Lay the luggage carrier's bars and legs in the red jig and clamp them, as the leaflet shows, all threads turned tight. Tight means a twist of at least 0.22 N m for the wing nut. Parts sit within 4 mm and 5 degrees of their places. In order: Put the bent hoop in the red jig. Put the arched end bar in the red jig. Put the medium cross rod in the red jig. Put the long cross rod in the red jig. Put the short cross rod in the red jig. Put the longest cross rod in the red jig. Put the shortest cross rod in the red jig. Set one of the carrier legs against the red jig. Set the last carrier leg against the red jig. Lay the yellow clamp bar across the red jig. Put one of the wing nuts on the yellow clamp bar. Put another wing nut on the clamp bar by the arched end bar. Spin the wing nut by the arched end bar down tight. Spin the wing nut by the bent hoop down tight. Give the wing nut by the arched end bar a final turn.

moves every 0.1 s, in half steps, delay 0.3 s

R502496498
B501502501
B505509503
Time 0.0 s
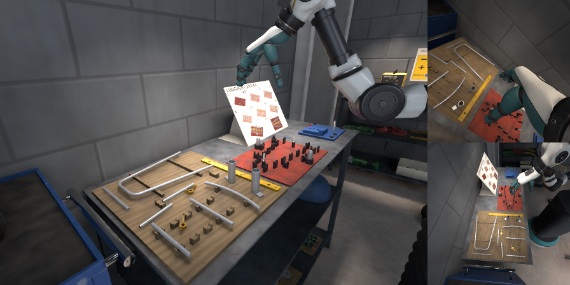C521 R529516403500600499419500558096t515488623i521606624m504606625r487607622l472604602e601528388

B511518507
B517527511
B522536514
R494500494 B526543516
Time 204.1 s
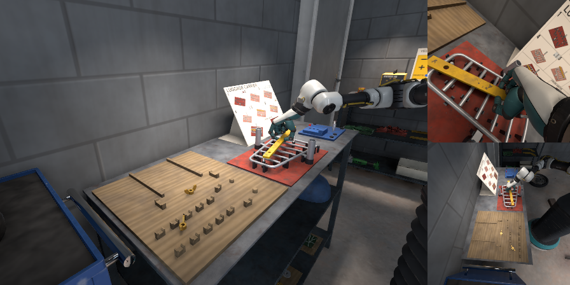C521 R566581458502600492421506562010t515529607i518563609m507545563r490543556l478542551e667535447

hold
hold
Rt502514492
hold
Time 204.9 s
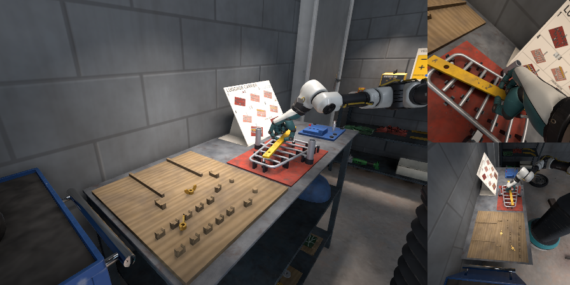C521 R566581458502600492421506562010t515529607i518563609m507545563r490543556l478542551e667535447

R498496496502510504500
hold
R500494498500504502500e502494502
R500494498500508504500e506458508
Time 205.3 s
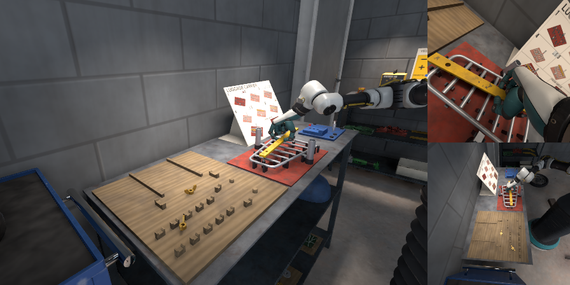C521 R565581457500600492424505564010t516529608i518563609m507545563r490543556l478542551e667535446

R498496496500514508500e504506498
R498498494500512506500
Re498534492
R500498498
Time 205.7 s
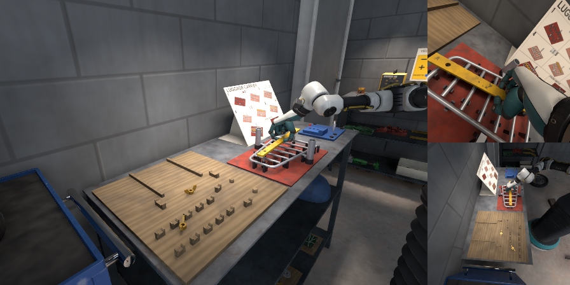C521 R565581458497600492427503568010t516529608i518563609m507545563r490543556l478542551e667536446

R502500500e506470508
R502504500e506478506
R502504500502500500500e506492500
Re502516496
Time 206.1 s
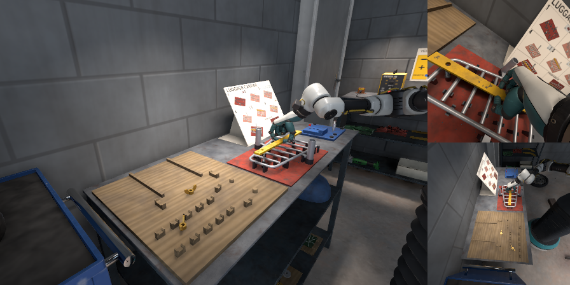C521 R565582457494600492431501572010t516529608i518563609m507545563r490543556l478542551e667542445

hold
hold
hold
hold
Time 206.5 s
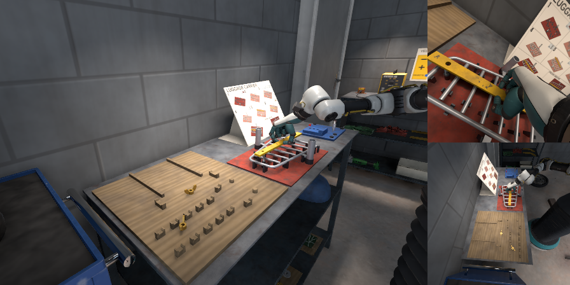C521 R565584458494600493430501572010t516529608i518563609m507545563r490543556l478542551e668540445

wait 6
R500494498
R500494500 B500501500
R500494504 B499503500
R498494506e500500500 B498505500
R498494510e500508498 B498506500
R499494512 B498507500
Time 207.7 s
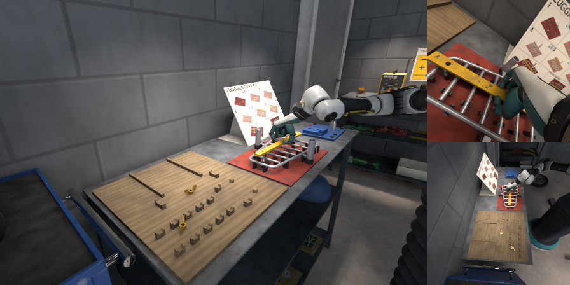C521 R565584458494600493430501572010t516529608i518563609m507545563r490543556l478542551e667540445

R497494518 B497509500
R497494520 B496510500
R497494520 B496511500
R499494524 B496512500
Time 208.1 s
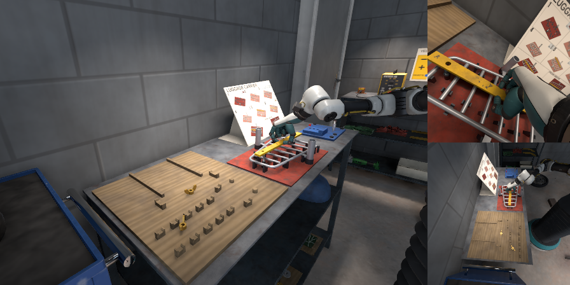C521 R565584458494600493430501572010t516529607i518563609m507545563r490543556l478542551e668541443

R497494526 B496513500
R497494528 B495514500
R495494530 B495515500
R497494530 B495515500
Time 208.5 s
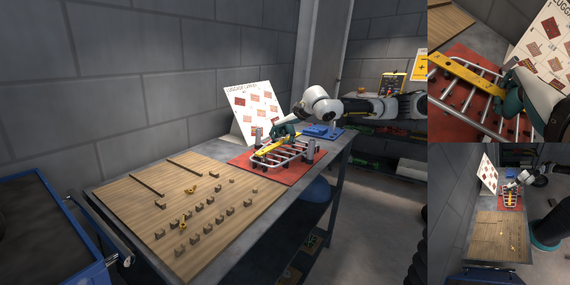C521 R565584458494600493430501572010t516529607i518563609m507545563r490543556l478542551e667544437

R498494532 B495516500
R498494534 B494516500
R498494534 B494517500
R498494534 B494517500
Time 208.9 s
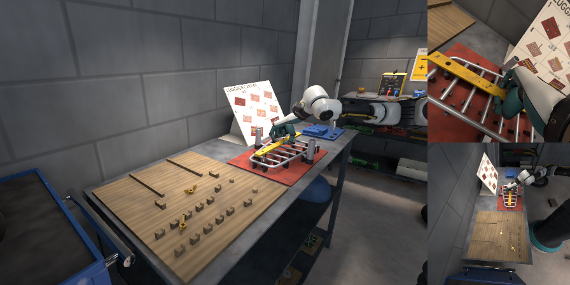C521 R565584458494600493430501572010t516529607i518563609m507545563r490543556l478542551e665548430

R498494534 B495517500
R498494534 B495516500
R498494534 B495516500
R498494532 B494516500
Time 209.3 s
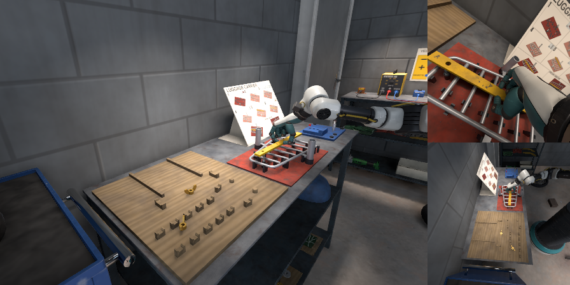C521 R565584458494600493430501572010t516529607i518563609m507545563r490543556l478542551e663551421

R497494530 B495515500
R499494528 B495514500
R499494528 B495513500
R499494526 B495513500
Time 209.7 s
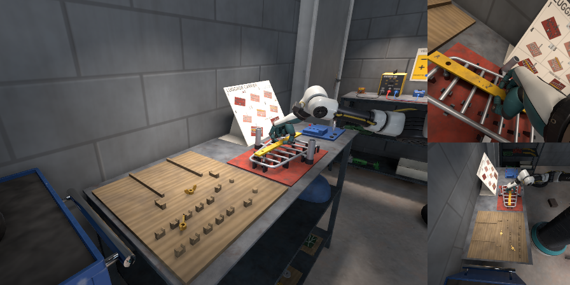C521 R565584458494600493430501572010t516529607i518563609m507545563r490543556l478542551e659554413

R499494522 B496512500
R499494520 B497510499
R499494516 B497509500
R501494516 B498508500
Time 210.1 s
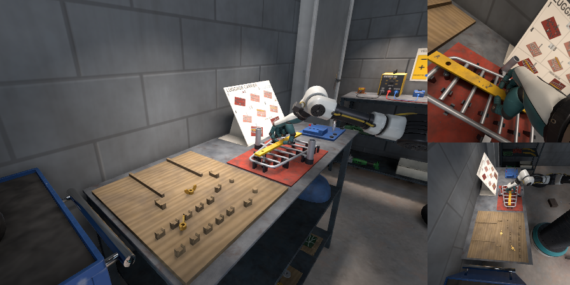C521 R565584458494600493430501572010t516529607i518563609m507545563r490543556l478542551e655556406

R500494510 B498506500
R500494506 B498505500
R500494504
R502494502
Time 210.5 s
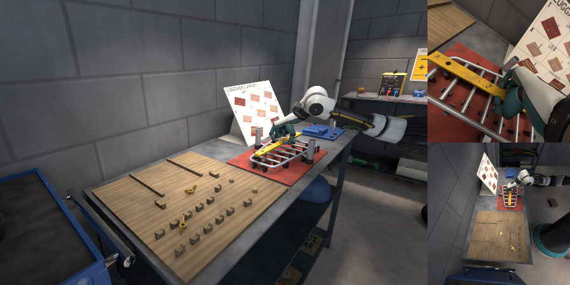C521 R565584458494600493431501572010t516529607i518563609m507545563r490543556l478542551e652557402

hold
hold
hold
hold
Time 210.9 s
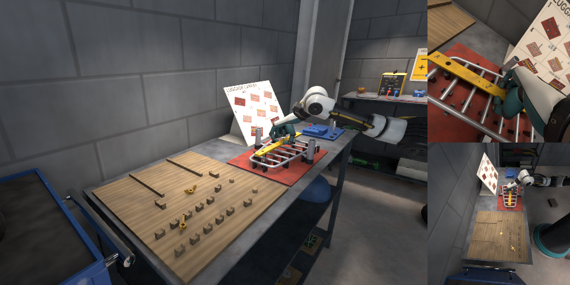C521 R565584458494600493430501572010t516529607i518563609m507545563r490543556l478542551e650557400

R502490496502500498500
R502488496504500496500
R500488498504498498500
R498488500
R498490500502496500500
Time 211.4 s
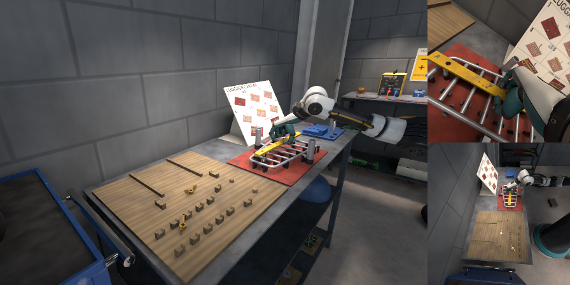C521 R565584458494600493431501572010t516529607i518563609m507545563r490543556l478542551e650557400

hold
R502494498500498500500
R502496498
R502496498498498502500
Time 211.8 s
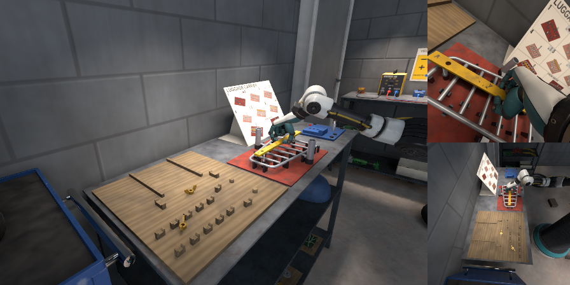C521 R565583458496600495430501571010t516529607i518563609m507545563r490543556l478542551e648558400

R502496498
R502494498498500504500
R502494498498500504500
R504496498496500502500
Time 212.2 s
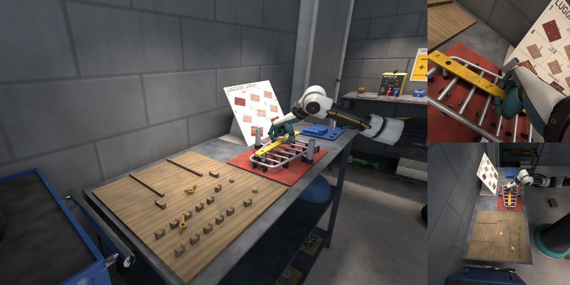C521 R565583458496600494429501570010t516529607i518563609m507545563r490543556l478542551e648558400

R504498498496502502500
R504498498498502502500
R502500496498500502500
hold
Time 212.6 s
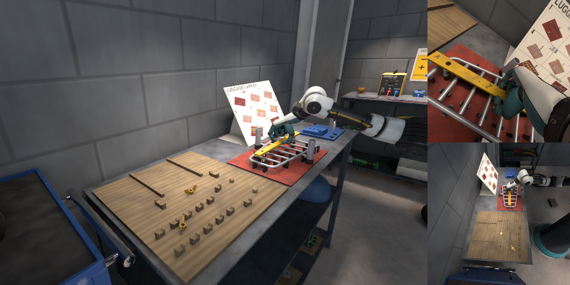C521 R564584459494600493428500570010t516529607i518563609m507545563r490543556l478542551e649557400

R502496498
R502490498
hold
hold
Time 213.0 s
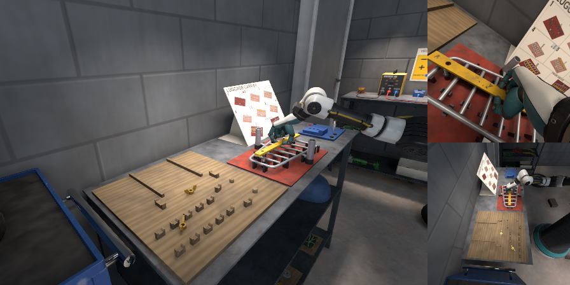C521 R565585458493599490429501570010t516529607i518563609m507545563r490543556l478542551e650557400

hold
hold
hold
hold
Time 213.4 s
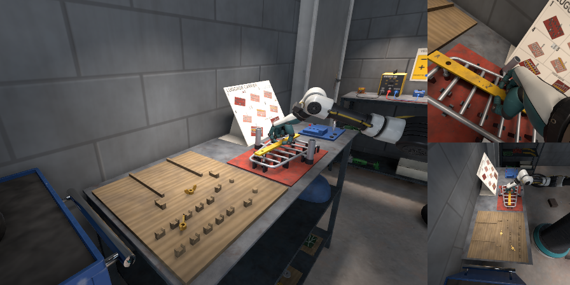C521 R565584458492599491429501570010t516529607i518563609m507545563r490543556l478542551e650557400

R504492496
hold
hold
R504492498
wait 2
R504492496
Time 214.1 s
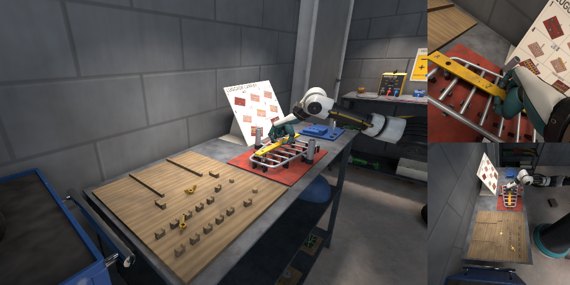C521 R565584458492599491429501570010t516529607i518563609m507545563r490543556l478542551e650557400

R504492496500498500500
R504492494
R504492494500496502500
R506492494
R506492496502496500500
R504494496
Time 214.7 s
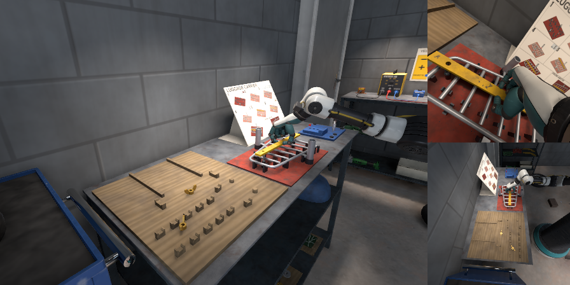C521 R565584458492599490428501569010t516529607i518563609m507545563r490543556l478542551e651556401

hold
R504496496
hold
R502494496502500498500
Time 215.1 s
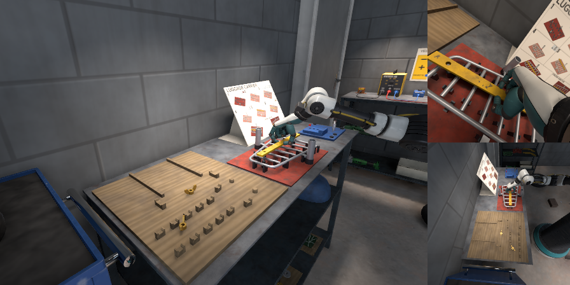C521 R565584458492599491426501568010t516529607i518563609m507545563r490543556l478542551e653556401

R500494498
R500496498502500498500
hold
hold
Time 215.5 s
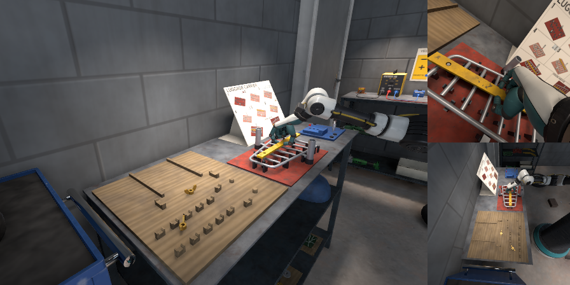C521 R566585458493599491426501568010t517529607i518563609m507545563r490543556l478542551e653556401

R504492496502500500500
hold
hold
R502492498
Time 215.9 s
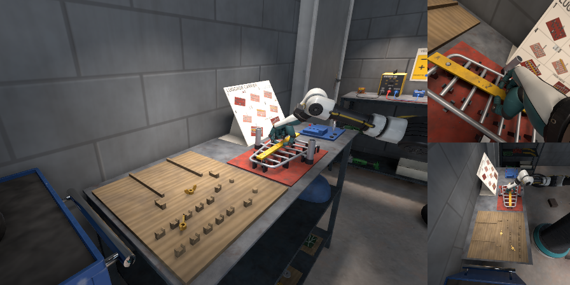C521 R565585458494599492426501568010t516529607i518563609m507545563r490543556l478542551e652557401

hold
hold
R502498498
R502504498498500500500
R502510496
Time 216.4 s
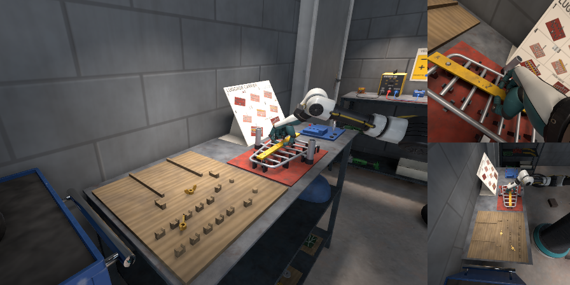C521 R566585458494600493426501568010t516529607i518563609m507545563r490543556l478542551e652557401

R502510496
R500508496
R500506498
R502502498498500500500
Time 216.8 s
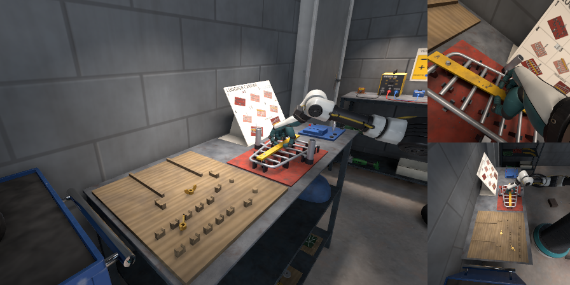C521 R565587458494599492426501568010t516529607i518563609m507545563r490543556l478542551e652557400

hold
hold
hold
hold
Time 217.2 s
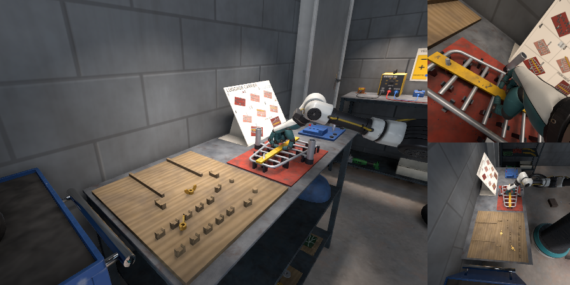C521 R565590458494599491426502568010t517529607i518563609m507545563r490543556l478542551e651559399

hold
R502494496t501508497i502490495
Rt500501500i500499500
Rt500498500i500502500
Rt499495500i499504500
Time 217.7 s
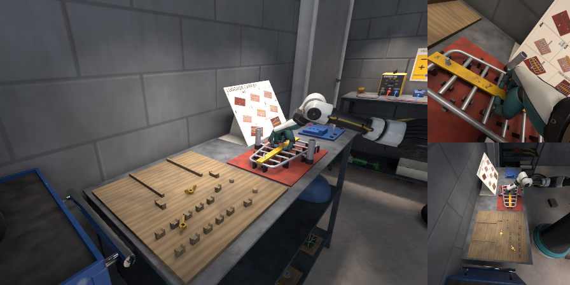C521 R565590458494599491426502568010t516529607i518563609m507545563r490543556l478542551e651558400

Rt499492501i499509499m500499503r500499502l500499501
R502498498t500495500i499507499m500499506r501497503l501497503
Rt501499499i500504499m500500507r500498506l500499504
Rm500500506r500499504l501499503
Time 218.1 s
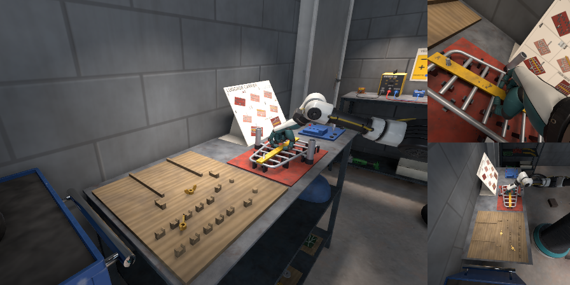C521 R565590458494599491426502568013t516527608i518565609m507545563r490543556l478542551e651558400

R502482496m500500505r500500503l501500506
R504458494t500501499i500499500m500500504r500500502
R511448481r500500502
R522462461r500500502
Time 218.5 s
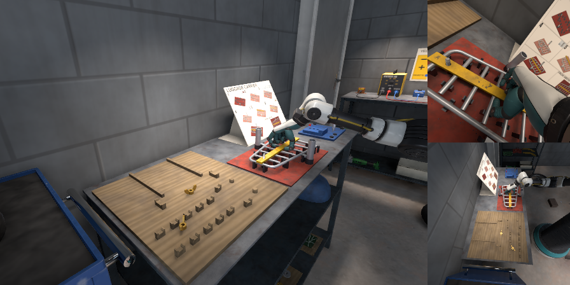C521 R565590458494599491426502568020t517522607i517571608m507544570r490540561l478540554e651558399

R531482444r500500502
R524492451500500500500r500500502
Rr500500502
R502496490
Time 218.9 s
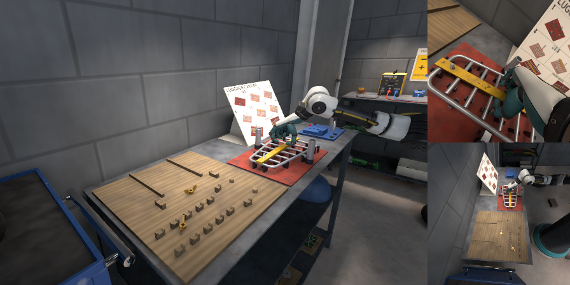C521 R567583455494599491427502568019t517523606i517570608m507544574r490540564l479539559e656554402

hold
hold
R502496498 B501500500
B505500502
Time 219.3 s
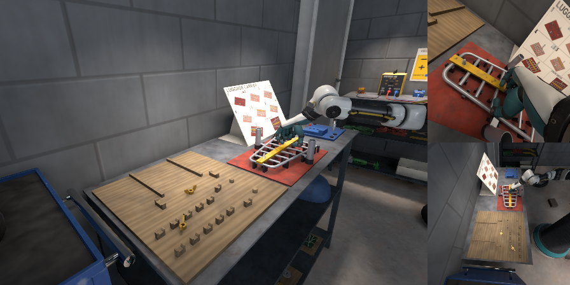C521 R570582449494599491427502568019t517523606i517570608m507544574r490540566l479539559e665546405

B512499504
B519498506
B526497508
B533496510
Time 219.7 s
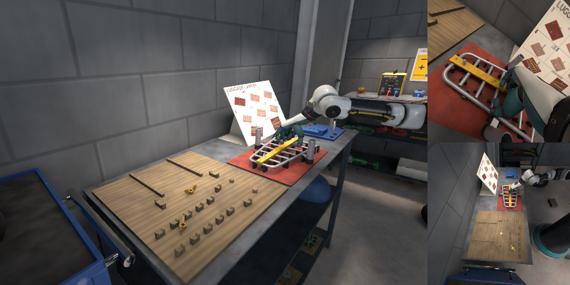C521 R570582449494599491427502568019t517523606i517570608m507544574r490540566l479539559e665545405

B539496512
B544496513
B547495514
B550495515
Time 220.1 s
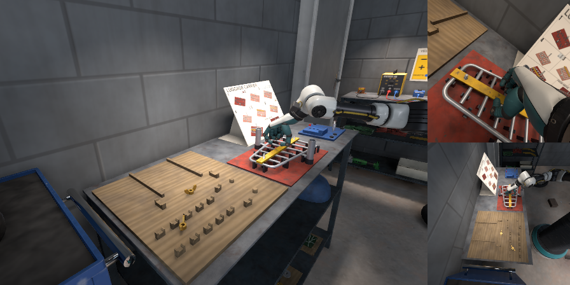C521 R559582450494599491425502566019t517523606i517570608m507544574r490540566l479539559e652545409

B553495517
B554495517
B553495516
B552495516
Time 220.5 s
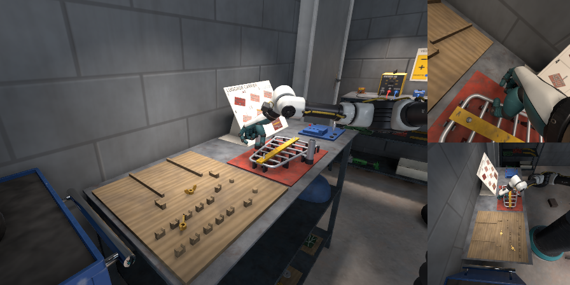C521 R535582451495599491423502563019t517523606i517570608m507544574r490540566l479539559e629545415

B550495516
B548495515
B543496513
B538496511
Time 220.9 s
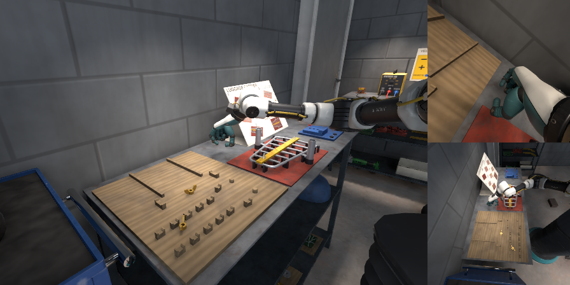C521 R502583452495599490419502559019t517523606i517570608m507544574r490540566l479539559e602545420

B532497510
B526497508
B518498506
B511499503
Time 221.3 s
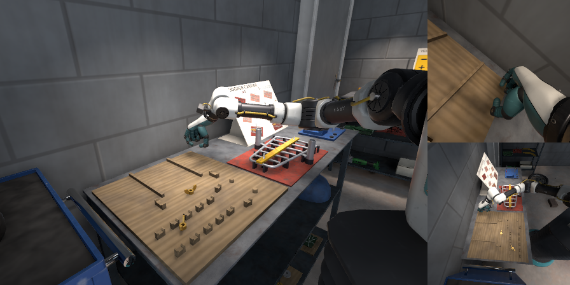C521 R477583452496599490417502556019t517523606i517570608m507544574r490540566l479539559e579545424

hold
hold
hold
hold
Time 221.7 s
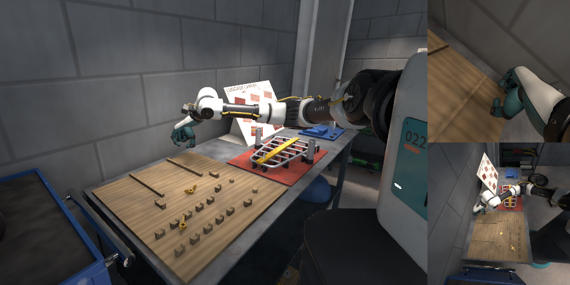C521 R466583451496599490416502554019t517523606i517570608m507544574r490540566l479539559e569544425

hold
hold
hold
hold
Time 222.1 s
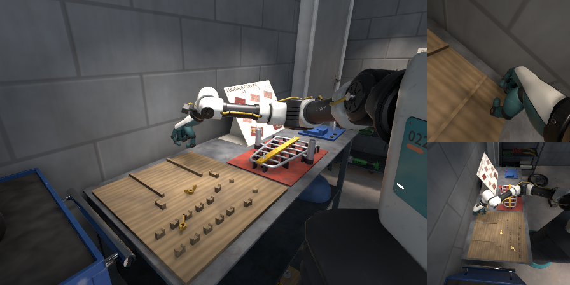C521 R467582451496599490416502555019t517523606i517570608m507544574r490540566l479539559e568545425

hold
Rt501497505i499504506
Rt501488514i497516515
Rt501476517i498528516
Rt499471512i500527509
Rt500475504i501516502
